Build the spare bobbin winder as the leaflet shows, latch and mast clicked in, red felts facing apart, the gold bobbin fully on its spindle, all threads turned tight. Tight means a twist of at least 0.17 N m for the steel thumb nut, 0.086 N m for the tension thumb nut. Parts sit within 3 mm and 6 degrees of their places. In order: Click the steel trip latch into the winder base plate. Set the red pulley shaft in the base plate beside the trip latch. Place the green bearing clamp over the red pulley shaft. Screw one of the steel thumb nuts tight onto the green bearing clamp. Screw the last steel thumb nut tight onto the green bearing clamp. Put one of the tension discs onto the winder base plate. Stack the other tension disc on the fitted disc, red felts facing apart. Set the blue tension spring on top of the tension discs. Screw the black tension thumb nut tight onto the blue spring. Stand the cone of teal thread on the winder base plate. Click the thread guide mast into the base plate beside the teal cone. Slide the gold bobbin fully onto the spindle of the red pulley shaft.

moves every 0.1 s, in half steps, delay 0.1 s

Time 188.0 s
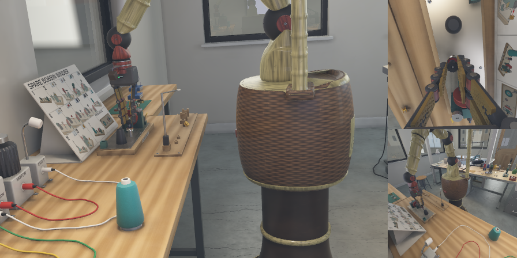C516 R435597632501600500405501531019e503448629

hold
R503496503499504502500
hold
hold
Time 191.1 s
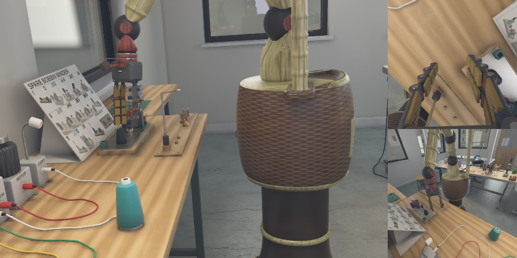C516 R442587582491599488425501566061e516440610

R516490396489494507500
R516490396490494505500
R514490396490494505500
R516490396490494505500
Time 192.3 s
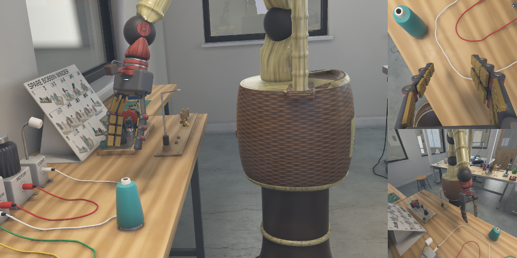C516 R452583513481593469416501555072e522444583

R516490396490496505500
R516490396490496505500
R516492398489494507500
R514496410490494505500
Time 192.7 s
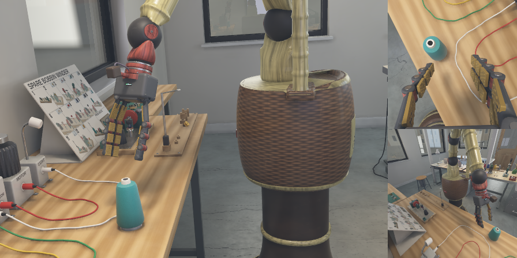C516 R455582490478590463415501552072e524448573

R512500426493494504500
R506506452493496504500
R504514478
R502510494
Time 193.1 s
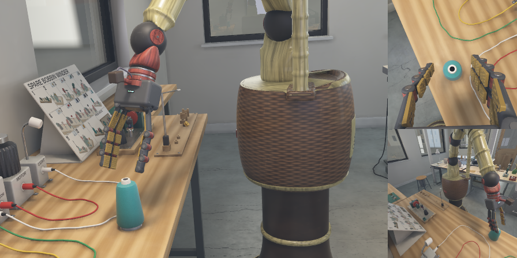C516 R458583474477587457412500548072e524453566

hold
R501496502
hold
R501500502
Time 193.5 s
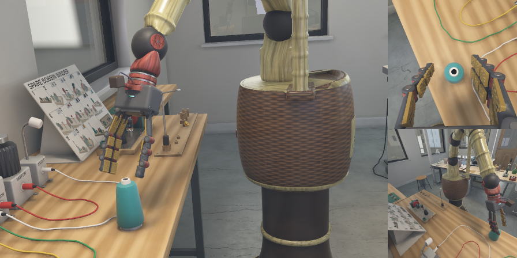C516 R458585473476587456412500548072e524455565

R502510507499500502500
R502520513499500502490
R503522511
R503520505
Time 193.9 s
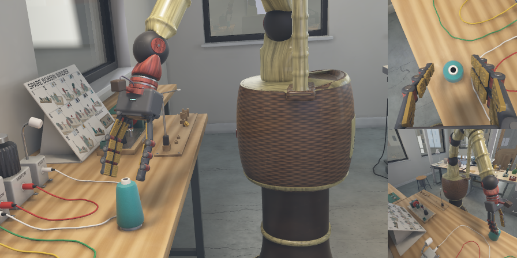C516 R458587474476587456412500548072e523456565

R503524503
R503524503
R501522502
R501520502
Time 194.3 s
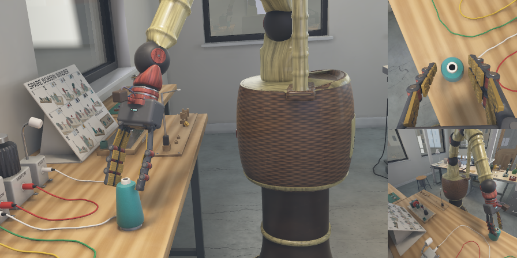C516 R458593475476587456412500548062e522460563

R503518503
R503516503500500500479
R504508501
hold
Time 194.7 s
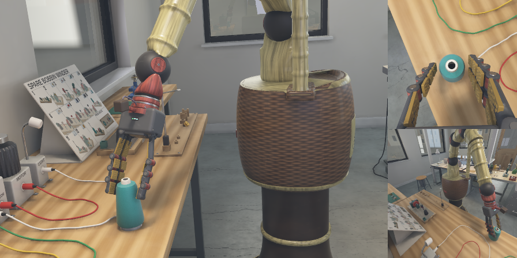C516 R458598475476587456412500548062e521463562

R501496502
hold
hold
R501496502499500502500
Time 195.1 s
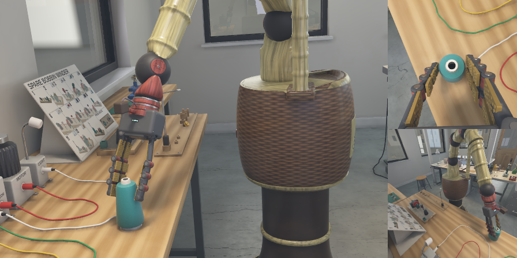C516 R458599475476587456412500548051e521463562

hold
hold
hold
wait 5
R503474503
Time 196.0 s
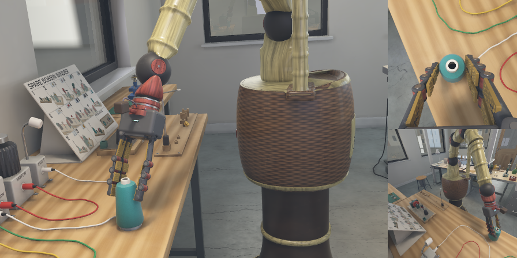C516 R458599475475586456412500548050e521463562

R502452507
R499424516
R497414532
R492414556
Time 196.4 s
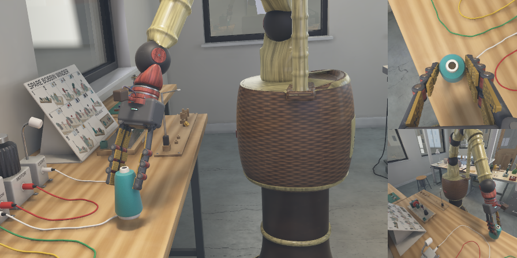C516 R458590476475586456413499548050e523457565

R487430578
R484452595
R482470603
R481486607
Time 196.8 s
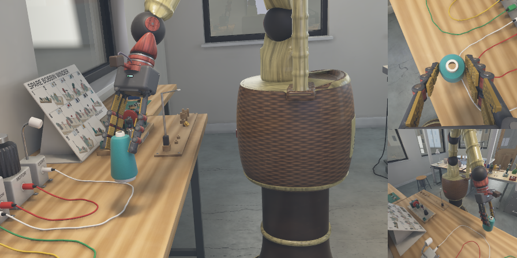C516 R455575491475586456412499548050e527445578

R480494609
R482498609
R482498609
R482498609
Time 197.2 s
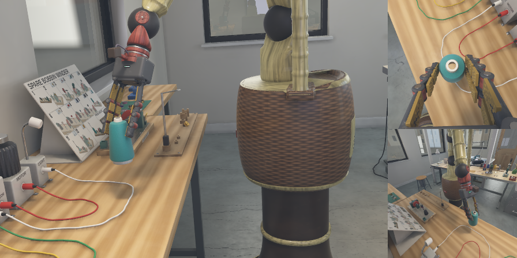C516 R450574515475586455412500548050e529443592

R482498609
R482500609
R481498607
R481498607
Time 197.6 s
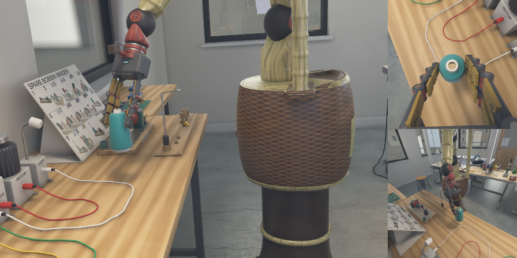C516 R445574538475586455412500548050e530442604

R482498609
R482500609
R481498607
R481498607
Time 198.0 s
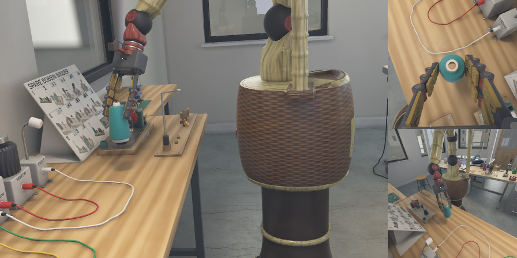C516 R441574562475586455412500548050e531442614

R483498608
R482500609
R482500609
R480500609
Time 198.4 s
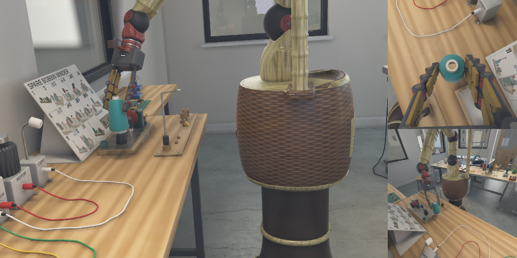C516 R436574585475586455412500548050e529443622

R481500605
R485502594
R487506580
R491512552
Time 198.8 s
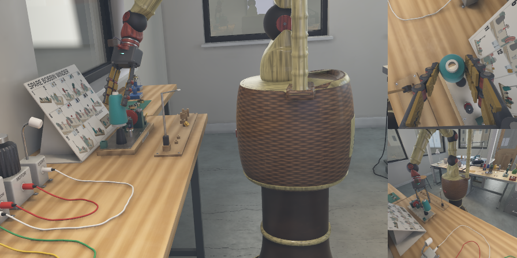C516 R432575607475586455412500548050e525444630

R496518526
R501512511
Re506526502
Re508524500
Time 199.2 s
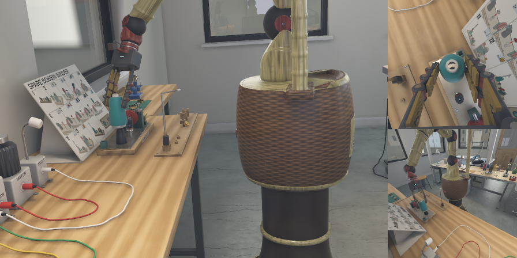C516 R430579615475586456412499548050e522447634

hold
hold
hold
hold
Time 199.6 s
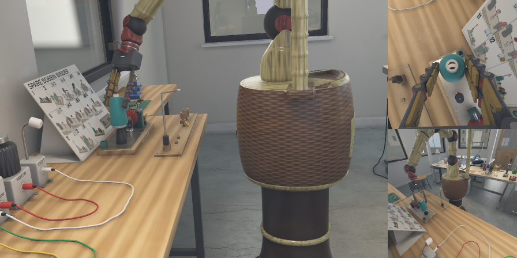C516 R430579615475586456412499548050e524448633

R502496501
hold
R502496501
hold
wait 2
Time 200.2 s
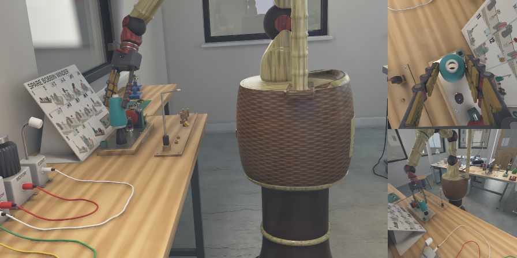C516 R430579615475586456412499548050e524448633

R504498501
R506502502498500499500
R508506502
R505504504
R503502503
